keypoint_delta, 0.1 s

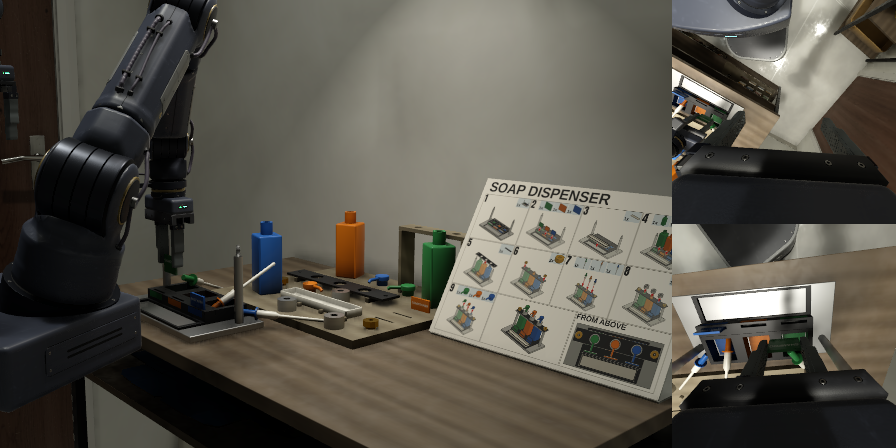R -316 309 1473, 0 100 0, -64 0 77, 45. L -641 69 1445, 0 100 0, -93 0 37, 110. Base. Camera 1192, 0 16 99, 100 0 0

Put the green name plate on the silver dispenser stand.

R477518505497500506502499499 L500500500 B500500500
